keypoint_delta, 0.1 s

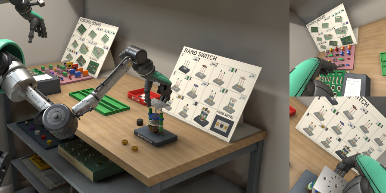R 47 538 1419, -1 100 0, 80 1 60, 49, tips 15 14 124, 23 78 125, 6 78 125, -10 43 56, -22 42 51. L -479 397 1845, 0 100 0, -32 0 -95, 96, tips 15 12 123, 21 -106 124, 4 -106 125, -13 -107 122, -28 -104 102. Base. Camera 1525, 0 34 94, 100 -1 0

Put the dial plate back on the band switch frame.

R497500499509499511486499494t501516498i499493499m500491499r500500500l501499501 L500500500 B500500500
